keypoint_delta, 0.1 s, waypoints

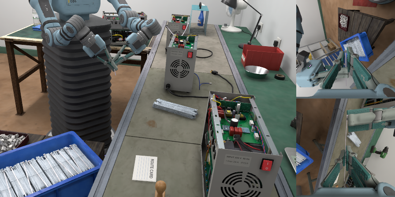R -127 432 1166, 65 76 4, 73 -64 21, 0. L -123 431 1250, -71 63 -32, 66 75 3, 7. Camera 908, 2 44 90, 100 -5 0

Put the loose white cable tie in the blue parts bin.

R500519500500499500500499500 L500518501496495498505506498
